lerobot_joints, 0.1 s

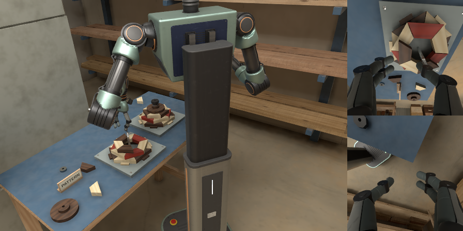R joints -7 21 122 23 -113 43, 361 -300 182, 0 0 -100, 86 -51 0, 48, tips 0 -33 146, 12 32 147, -12 32 147. L joints -35 33 135 21 -103 57, 215 334 151, -10 14 -99, -82 -57 0, 47, tips 0 33 146, 12 -32 146, -12 -32 147. Torso joints 931. Base. Camera -1003 415 883, 83 -25 -50, -32 -95 -6
{"right_j1.pos": -7.3, "right_j2.pos": 20.9, "right_j3.pos": 122.4, "right_j4.pos": 22.7, "right_j5.pos": -112.5, "right_j6.pos": 42.7, "right_grip.pos": 38, "right_thumb_x.pos": 0.0, "right_thumb_y.pos": -32.8, "right_thumb_z.pos": 145.6, "right_index_x.pos": 11.5, "right_index_y.pos": 31.9, "right_index_z.pos": 146.7, "right_middle_x.pos": -11.5, "right_middle_y.pos": 31.9, "right_middle_z.pos": 146.7, "left_j1.pos": -35.3, "left_j2.pos": 33.1, "left_j3.pos": 135.4, "left_j4.pos": 21.1, "left_j5.pos": -102.7, "left_j6.pos": 57.0, "left_grip.pos": 38, "left_thumb_x.pos": 0.0, "left_thumb_y.pos": 32.7, "left_thumb_z.pos": 145.6, "left_index_x.pos": 11.5, "left_index_y.pos": -31.6, "left_index_z.pos": 146.4, "left_middle_x.pos": -11.5, "left_middle_y.pos": -31.7, "left_middle_z.pos": 146.8, "t1.pos": 930.9, "forward.pos": 0.0, "left.pos": 0.0, "turn_left.pos": 0.0}

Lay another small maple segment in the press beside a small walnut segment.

{"right_j1.pos": -7.2, "right_j2.pos": 21.0, "right_j3.pos": 122.2, "right_j4.pos": 22.9, "right_j5.pos": -112.4, "right_j6.pos": 42.7, "right_grip.pos": 38, "right_thumb_x.pos": 0.0, "right_thumb_y.pos": -32.2, "right_thumb_z.pos": 145.7, "right_index_x.pos": 11.5, "right_index_y.pos": 32.2, "right_index_z.pos": 146.8, "right_middle_x.pos": -11.5, "right_middle_y.pos": 32.4, "right_middle_z.pos": 146.7, "left_j1.pos": -35.0, "left_j2.pos": 32.6, "left_j3.pos": 135.3, "left_j4.pos": 20.8, "left_j5.pos": -103.1, "left_j6.pos": 56.5, "left_grip.pos": 37, "left_thumb_x.pos": 0.0, "left_thumb_y.pos": 32.6, "left_thumb_z.pos": 145.6, "left_index_x.pos": 11.5, "left_index_y.pos": -31.7, "left_index_z.pos": 146.4, "left_middle_x.pos": -11.5, "left_middle_y.pos": -31.8, "left_middle_z.pos": 146.8, "t1.pos": 930.9, "forward.pos": 2.6, "left.pos": -1.1, "turn_left.pos": -0.6}
